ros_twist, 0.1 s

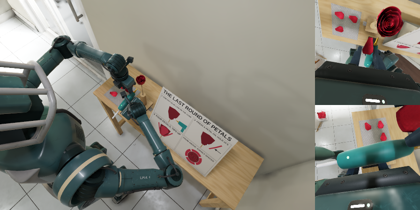R 391 -11 149, 16 60 -78, 98 -1 19, 44. L 431 8 256, 8 -1 -100, 1 -100 1, 33. Base. Camera 141 -444 1062, 35 31 -89, 65 -76 -1

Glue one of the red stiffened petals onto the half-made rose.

right_twist: {linear: {x: -0.012, y: 0.003, z: -0.019}, angular: {x: 0.00, y: 0.00, z: 0.00}}
right_gripper: {position: 0.043}
left_twist: {linear: {x: 0.037, y: -0.055, z: -0.041}, angular: {x: 0.00, y: 0.00, z: 0.00}}
left_gripper: {position: 0.033}
cmd_vel: {linear: {x: 0.000, y: 0.000}, angular: {z: 0.00}}
